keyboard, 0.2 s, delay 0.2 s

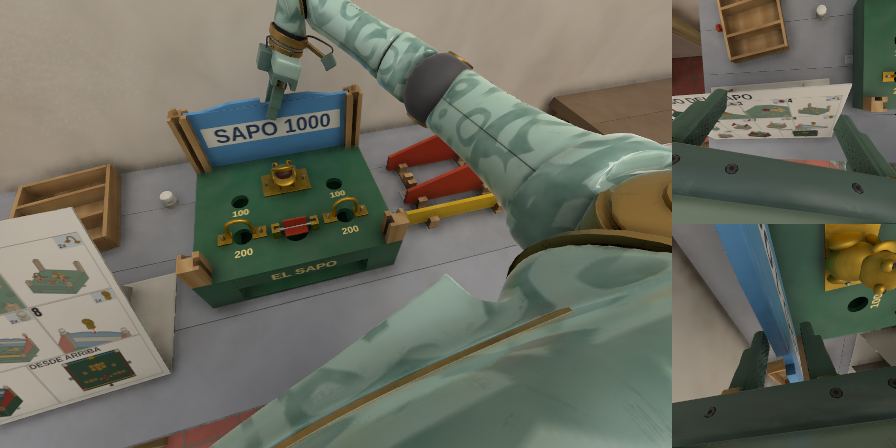R -141 335 547, -39 92 -11, 26 0 -97, 33. L -431 136 164, -23 90 37, 97 25 1, 110. Base. Head -34 54. Camera 568, 0 81 58, 100 0 0

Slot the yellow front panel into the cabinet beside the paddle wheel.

R> d30 r25 s7 i1 l2
